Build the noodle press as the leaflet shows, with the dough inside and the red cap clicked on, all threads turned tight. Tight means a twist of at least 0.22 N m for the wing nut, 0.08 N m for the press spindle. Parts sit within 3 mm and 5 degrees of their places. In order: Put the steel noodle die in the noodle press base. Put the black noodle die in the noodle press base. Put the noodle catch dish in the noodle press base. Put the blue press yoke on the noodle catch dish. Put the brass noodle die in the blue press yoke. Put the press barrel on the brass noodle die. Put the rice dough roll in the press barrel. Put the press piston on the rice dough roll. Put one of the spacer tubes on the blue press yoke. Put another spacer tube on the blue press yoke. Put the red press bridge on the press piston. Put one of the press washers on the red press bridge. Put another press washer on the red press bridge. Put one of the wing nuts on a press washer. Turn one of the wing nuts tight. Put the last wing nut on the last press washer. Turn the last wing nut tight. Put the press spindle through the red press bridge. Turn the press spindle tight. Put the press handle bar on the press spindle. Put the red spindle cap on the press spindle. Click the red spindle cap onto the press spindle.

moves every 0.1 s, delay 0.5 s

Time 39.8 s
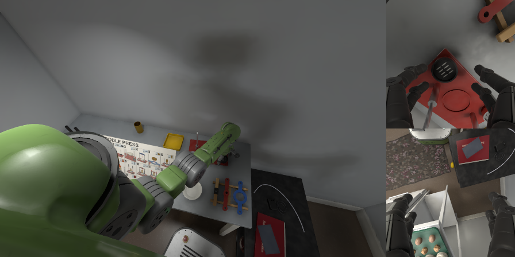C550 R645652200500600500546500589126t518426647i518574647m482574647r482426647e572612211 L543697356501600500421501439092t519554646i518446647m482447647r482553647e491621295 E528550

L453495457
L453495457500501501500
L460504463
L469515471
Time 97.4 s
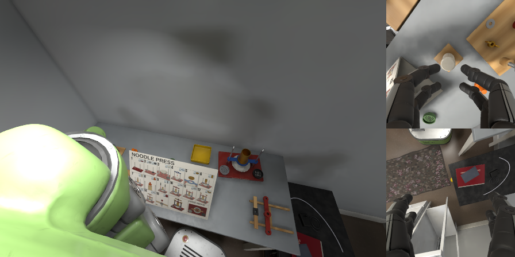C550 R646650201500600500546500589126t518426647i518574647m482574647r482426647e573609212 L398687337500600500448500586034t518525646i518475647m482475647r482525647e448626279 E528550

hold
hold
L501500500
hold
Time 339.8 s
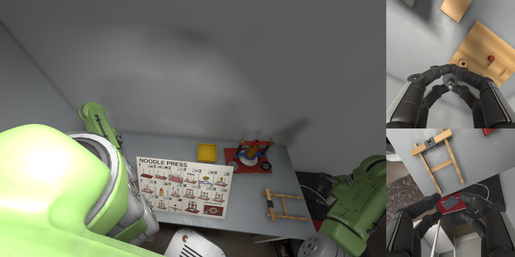C550 R637661291500600500548500588031t518476647i518523647m482523647r482477646e581614241 L403666359499600501413500451000t519505645i518494645m482495645r482506645e445612293 E528550

L561485504499485498500
L561485503499486499500
L560485502500486499500
L561485501500486499500
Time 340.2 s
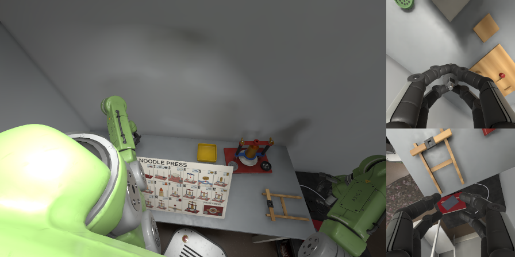C550 R637661291500600500548500588031t518476647i518523647m482523647r482477646e581614241 L428660361499600501424499435000t519505645i518494645m482495645r482506645e455609288 E528550

L560484501500486499500
L560484500500485499500
L560484499500485499500
L560484499500486499500
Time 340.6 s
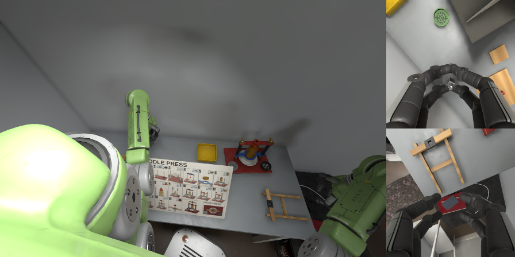C550 R637662291500600500548500588031t518476647i518523647m482523647r482477646e581614241 L453654363499600500439499421000t519505645i518494645m482495645r482506645e462605287 E528550

L559484498500486499500
L559484496500486499500
L559484495500486499500
L558484494500486499500
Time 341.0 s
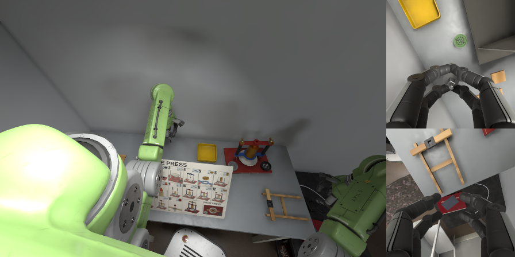C550 R637662291500600500548500588031t518476647i518523647m482523647r482477646e580614241 L478648364499600500457500410000t520504645i518494645m482495645r482506645e468602289 E528550

L558484495500486499500
L559485495500486499500
L559486495500486499500
L559487495500485499500
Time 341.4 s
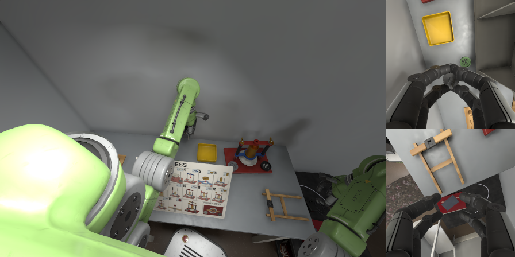C550 R637662291500600500548500588031t518476647i518523647m482523647r482477646e580614241 L503641363499600500476500403000t520504645i518494645m482495645r482506645e477596293 E528550

L559488495501485499500
L559489495501486499500
L559489495501486498500
L559490495500486498500
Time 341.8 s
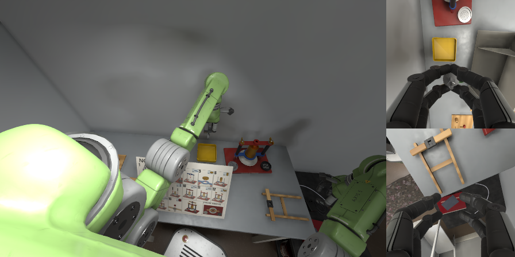C550 R637662291500600500548500588031t518476647i518523647m482523647r482477646e580614241 L527635361499600500496500400000t520504645i518494645m482495645r482506645e489588298 E528550

L558491495500486499500
L556492496501487499500
L546501497501489499500
L533512497501492498500
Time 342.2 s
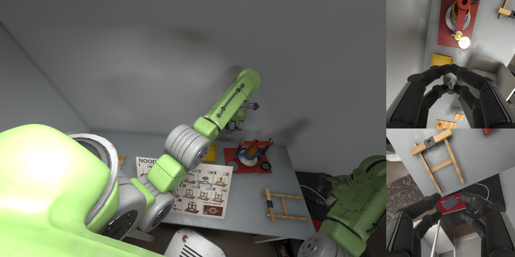C550 R637662291500600500548500588031t518476647i518523647m482523647r482477646e580614241 L552631359499600500517500402000t520504645i518494645m482495645r482506645e503579303 E528550

L516518499501495498500
L503518500
L497511501
hold
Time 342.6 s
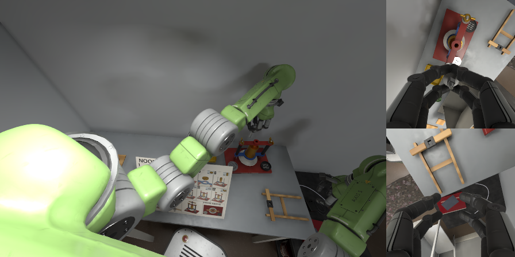C550 R637662291500600500548500588031t518476647i518523647m482523647r482477646e580614241 L577628357499600499536500407000t520504645i518494645m482495645r482506645e520570308 E528550

L497500500
Le503526503
hold
hold
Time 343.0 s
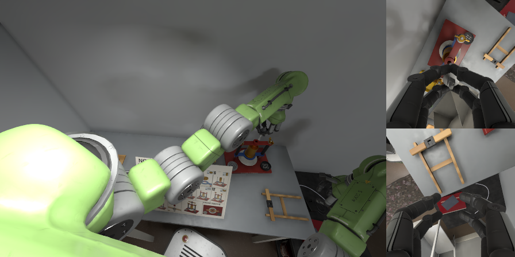C550 R637662291500600500548500588031t518476647i518523647m482523647r482477646e579614241 L583635357500600500542500409000t520504645i518494645m482495645r482506645e522573308 E528550

hold
hold
L495498499
Le502526503
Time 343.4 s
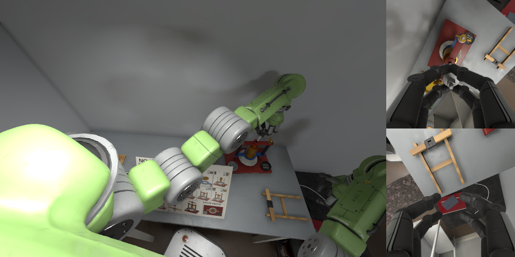C550 R637662291500600500548500588031t518476647i518523647m482523647r482477646e580614241 L583636357500600500542500409000t520504645i518494645m482495645r482506645e522573308 E528550

hold
hold
L498500499
L498502500
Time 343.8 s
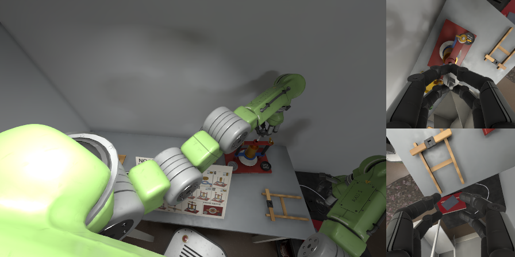C550 R637662291500600500548500588031t518476647i518523647m482523647r482477646e580614241 L583635357500600500542500409000t520504645i518494645m482495645r482506645e522573308 E528550

L498504500500499501500
L498504500500498501500
L499504499500498500500
L498505499
L498504499
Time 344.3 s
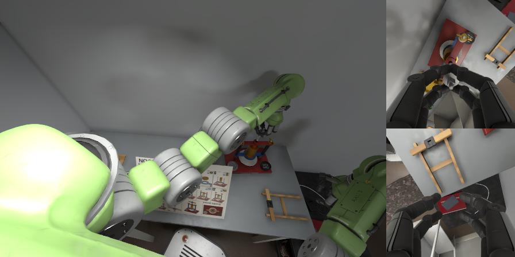C550 R637662291500600500548500588031t518476647i518523647m482523647r482477646e580614241 L583636357500600500542500409000t520504645i518494645m482495645r482506645e522574308 E528550

L498504499
L498503499
hold
L498499499
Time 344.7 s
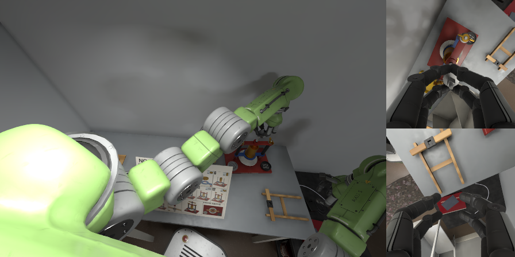C550 R637662291500600500548500588031t518476647i518523647m482523647r482477646e580614241 L583638357499600500544500410000t520504645i518494645m482495645r482506645e522574309 E528550

hold
hold
hold
hold
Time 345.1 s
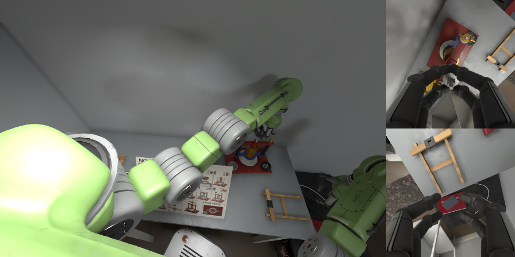C550 R637662291500600500548500588031t518476647i518523647m482523647r482477646e580614241 L583640357499600500544500410000t520504645i518494645m482495645r482506645e523575309 E528550

hold
L498499499500524500500
L498499499500549500500
L498499499500560500500
L498499499501561500500
L498500499500561500500
L498499499500561500500
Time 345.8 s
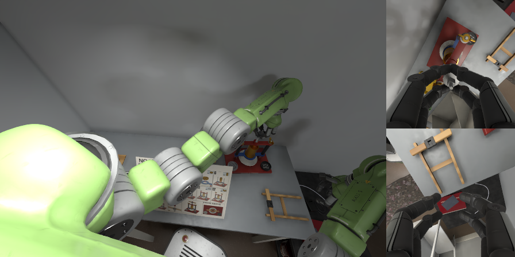C550 R637662291500600500548500588031t518476647i518523647m482523647r482477646e580614241 L583640357499600500533500405000t520504645i518494645m482496645r482506645e523576309 E528550

L498499499500561500500
L498499499500561500500
L498499499500561500500
L498499499500561500500
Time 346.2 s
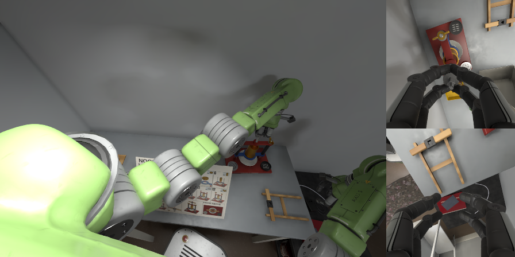C550 R637662291500600500548500588031t518476647i518523647m482523647r482477646e580614241 L583640357499600501448500414000t520504645i518494645m482496645r482506645e523580309 E528550

L498500499500561500500
L498500499500561500500
L498499499500561500500
L498499499500561500500
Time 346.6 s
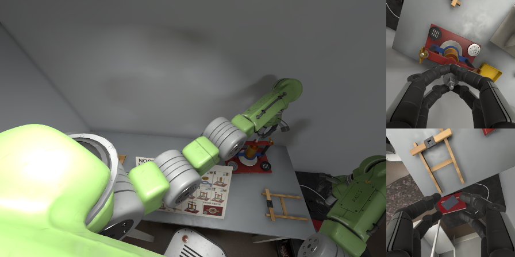C550 R637662291500600500548500588031t518476647i518523647m482523647r482477646e580614241 L583640357500600500401500485000t520504645i518494645m482496645r482506645e523584309 E528550

L498500499500561500500
L498499499500561499500
L498499499500561499500
L498500499501561500500
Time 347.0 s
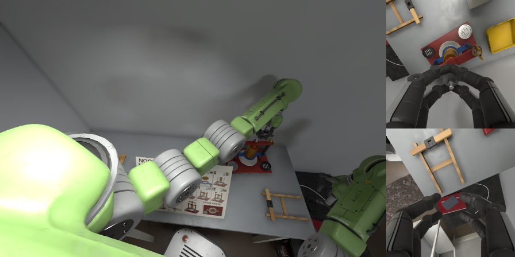C550 R637662291500600500548500588031t518476647i518523647m482523647r482477646e580614241 L583640357500600500426500567000t520504645i518494645m482496645r482506645e523587309 E528550

L498500499501562500500
L498499499500562500500
L498499499500561500500
L498500499500557500500
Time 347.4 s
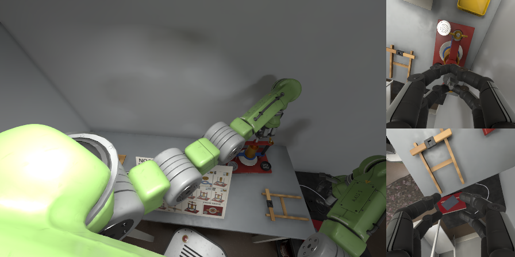C550 R637662291500600500548500588031t518476647i518523647m482523647r482477646e580614241 L583640357501600499504501600000t520504645i518494645m482495645r482506645e523590310 E528550

L498499499500537499500
L498499499500515499500
hold
hold
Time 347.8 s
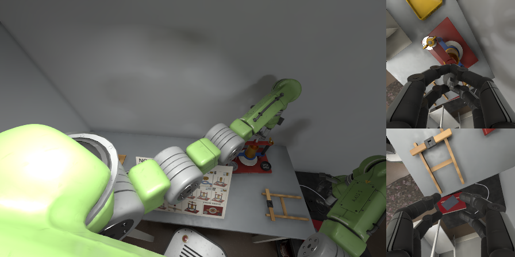C550 R637662291500600500548500588031t518476647i518523647m482523647r482477646e580614241 L583641357500600499580501560000t520504645i518494645m482496645r482506645e524591310 E528550

L498500499500498500500i500523487m500521488r500477487
L499500499501497500500t499491495i500516491m500514492r500484491
L499500499501497500500t499503500i500502498m500500499r500499498
L498500499500495500500t499511501i500491501m500490501r500509501
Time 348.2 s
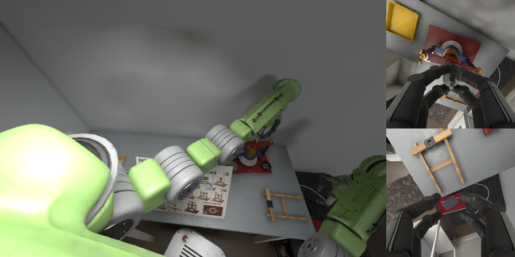C550 R637662291500600500548500588031t518476647i518523647m482523647r482477646e580614241 L583641357500600499595500531000t520504645i518494645m482496645r482506645e524592310 E528550

L498500499500490500500t499511502i500490502m500489502r500511502
L498500499500483500500t499510502i500489502m500490502r500511502
L498499499500466500500t499504501
L498498499500450499500t500501500i500498500r500501500
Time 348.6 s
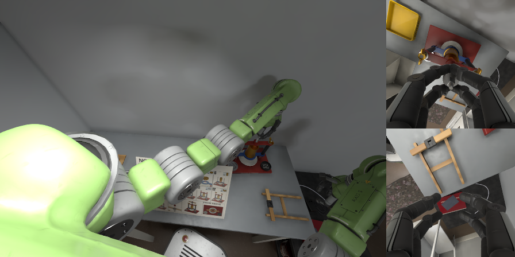C550 R637662291500600500548500588031t518476647i518523647m482523647r482477646e580614241 L583641357500600500594500533000t520505645i518493645m482495645r482506645e524592309 E528550

L497499499500441499500t500499500i500501500m500499500
L497500499500439500500m500501500
L498499499499439500500m500501500
L498499499499439500500
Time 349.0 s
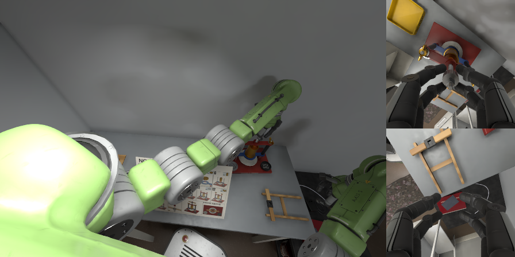C550 R637662291500600500548500588031t518476647i518523647m482523647r482477646e580614241 L583641357500600500581500558018t518517647i518483647m482484646r482517647e523592309 E528550

L498499499500440500500e500494501
L498499499500440500500
L498499499500440500500
L498498499500440500500
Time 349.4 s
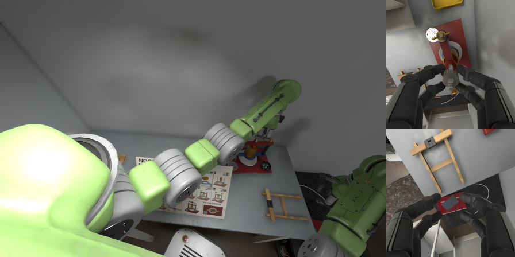C550 R637662291500600500548500588031t518476647i518523647m482523647r482477646e580614241 L583641357500600500509500600017t518516647i518484647m482484647r482517647e523589309 E528550

L498499499500439500500
L498499499500439500500
L498499499500439499500e500493501
L498498499500440499500
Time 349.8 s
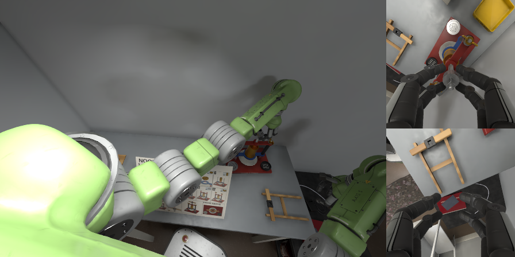C550 R637662291500600500548500588031t518476647i518523647m482523647r482477646e580614241 L583641357500600500430500571016t518516647i518484647m482484647r482517647e523586309 E528550

L498499499500440500500
L498499499500440500500
L498499499500439500500
L497499499500439500500
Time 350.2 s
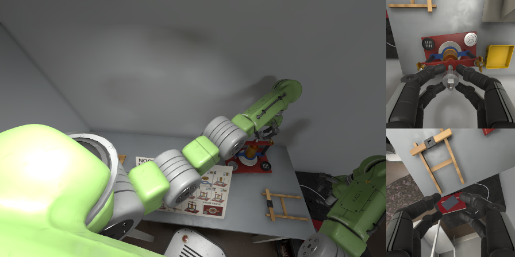C550 R637662291500600500548500588031t518476647i518523647m482523647r482477646e580614241 L583641357500600500400500491016t518516647i518484647m482484647r482517647e522582309 E528550

L498499499500439499500
L498499499500440499500
L497500499500440500500
L498499499500439500500
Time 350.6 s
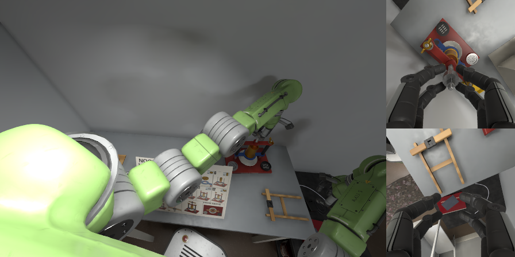C550 R637662291500600500548500588031t518476647i518523647m482523647r482477646e580614241 L583641357499600500443500418016t518516647i518484647m482484647r482517647e523576309 E528550

L498499499500439500500
L498499499500443500500
L498499499500464500500
L498499499500486500500
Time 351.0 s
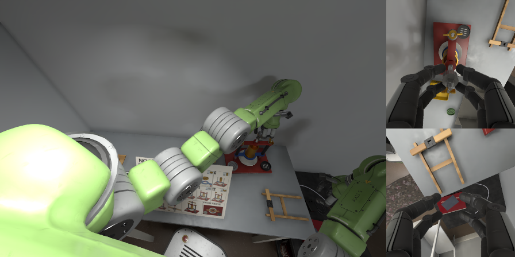C550 R637662291500600500548500588031t518476647i518523647m482523647r482477646e580614241 L583641357500600500526500404016t518516647i518484647m482484647r482517647e522574309 E528550

Le500527500
hold
Lt500497500i500503500m500503500r500497500
L498498499500501499500t500495500i500506500m500505500r500495500
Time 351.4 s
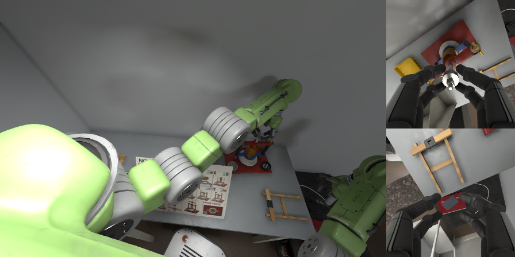C550 R637662291500600500548500588031t518476647i518523647m482523647r482477646e580614241 L583641357500600500585500447016t518516647i518484647m482484647r482517647e523574309 E528550

L498498499500502499500t500494500
L497498499500503500500t500494500i500506500m500505500r500495500
L497499499500505500500t500495500i500506500m500505500r500495500
L498499499500510500500t500499500i500506500m500505500r500495500
L498499499500517500500i500501499m500501500r500498500
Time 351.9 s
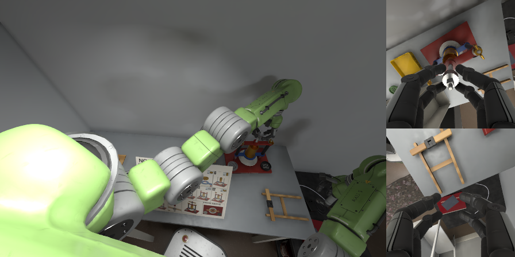C550 R637662291500600500548500588031t518476647i518523647m482523647r482477646e580614241 L583641357500600500586500448011t518513647i518486647m482486647r482514647e522574309 E528550

L498499499500533500500t500492496i500511494m500509495r500490495
L498500499501549500500t500486494i500518490m500517491r500483491
L498499499501556500500t500485493i500521489m500519490r500480490
L498498499500558500500t500485493i500522489m500520490r500480490
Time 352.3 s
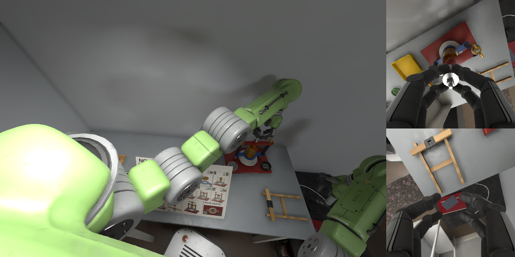C550 R637662291500600500548500588031t518476647i518523647m482523647r482477646e580614241 L583640357500600500581500441002t518509647i518491648m482491647r482510647e522574309 E528550

L498499499500559500500t499484492i500524487m500521488r500478488
L498498499500559500500t499484491i500525486m500522487r500478487
L498499498500559500500m500522487r500477487
L498499499500558500500
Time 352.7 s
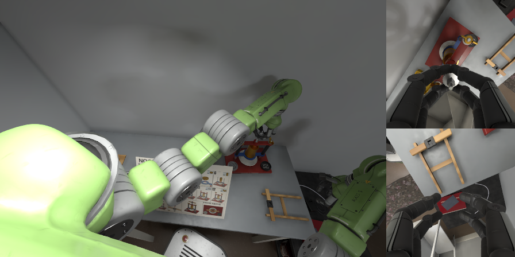C550 R637662291500600500548500588031t518476647i518523647m482523647r482477646e580614241 L583641357500600500532500405000t519505646i518494646m482494645r482507645e522577308 E528550

L497498499500558500500
L497498499500558500500
L497499499500558500500
L497499499500559500500
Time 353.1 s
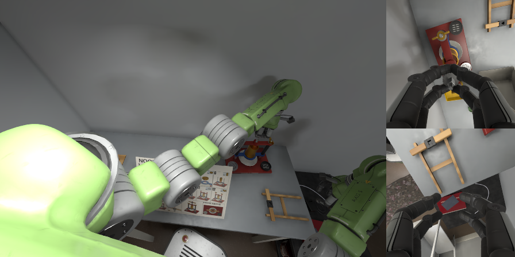C550 R637662291500600500548500588031t518476647i518523647m482523647r482477646e580614240 L583641357500600500450500413000t519505646i518494646m482495645r482506645e522581308 E528550

L497499499500559500500
L497499499500558500500
L498499499500558500500
L498498499500558500500
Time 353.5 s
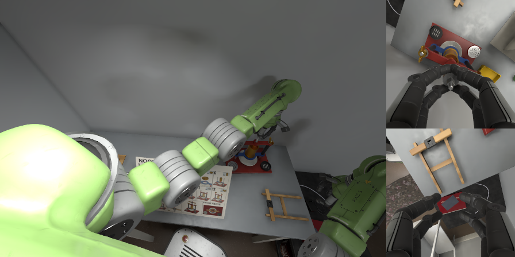C550 R637662291500600500548500588031t518476647i518523647m482523647r482477646e579614241 L583641357500600500401500489000t519505646i518494646m482495645r482506645e522585309 E528550

L497498499501558500500
L497499499501558500500
L497499499500559500500
L497498499500559500500
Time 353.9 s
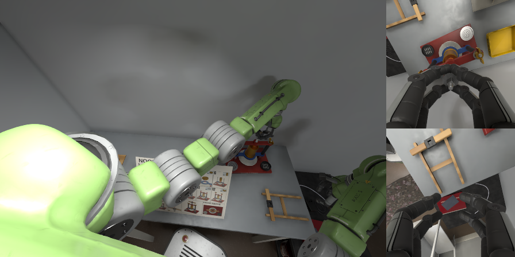C550 R637662291500600500548500588031t518476647i518523647m482523647r482477646e579614241 L583641357500600500419500559000t519505646i518494646m482495645r482506645e523588309 E528550

L497499499500558500500
L498499499500558500500
L498498499500558499500
L498498499500558499500
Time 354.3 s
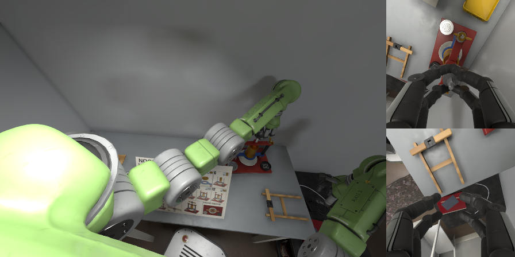C550 R637662291500600500548500588031t518476647i518523647m482523647r482477646e579614241 L583641357500600500490500600000t519505646i518494646m482495645r482506645e523590309 E528550

L498499499501559499500
L498499499501555500500
L498498499500535500500
L498498499500514500500
